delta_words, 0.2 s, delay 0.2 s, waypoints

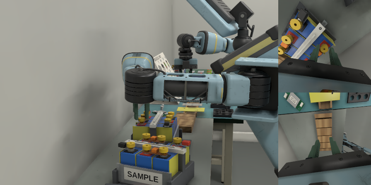R 224 310 1881, 0 100 -1, 100 0 -5, 32. L 3 369 1461, 0 100 0, -95 0 -33, 32. Base. Camera 511, 0 18 98, 100 2 0

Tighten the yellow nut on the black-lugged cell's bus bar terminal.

R down 1 near 1 L up 8 away 1 tipaway 0 B500500500
